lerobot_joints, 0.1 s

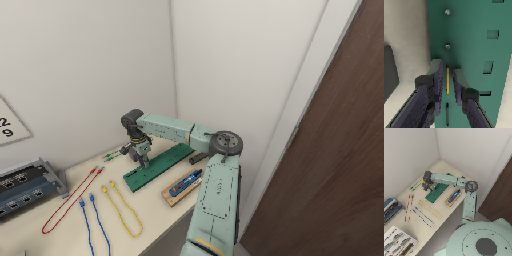R joints 43 94 -87 96 -85 92 -63, 757 49 37, 0 0 -100, -90 -44 0, 13. Torso joints 619. Base. Camera 240 -26 567, 79 -25 -57, -30 -95 0
{"j1.pos": 42.8, "j2.pos": 94.3, "j3.pos": -87.3, "j4.pos": 95.6, "j5.pos": -85.3, "j6.pos": 92.2, "j7.pos": -63.1, "grip.pos": 11, "t1.pos": 618.9, "forward.pos": 0.0, "left.pos": 0.0, "turn_left.pos": 0.0}

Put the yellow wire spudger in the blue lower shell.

{"j1.pos": 42.8, "j2.pos": 94.3, "j3.pos": -87.3, "j4.pos": 95.6, "j5.pos": -85.3, "j6.pos": 92.2, "j7.pos": -63.1, "grip.pos": 0, "t1.pos": 618.9, "forward.pos": 0.0, "left.pos": 0.0, "turn_left.pos": 0.0}
